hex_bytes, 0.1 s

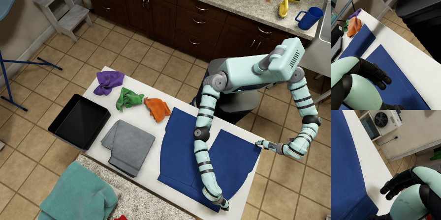R 308 1152 -99, -12 97 -23, 89 0 -45, 38, tips 13 14 104, 18 65 105, 4 64 105. L 604 1139 220, 0 100 0, 90 0 -45, 38, tips 13 -15 104, 18 -65 106, 4 -65 105. Base. Camera 2014, 1 93 37, 100 -1 0

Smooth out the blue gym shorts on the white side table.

8007FF8348008008008768008008008008008008008008007F57F5838800800800877800800800800800800800800800800800800
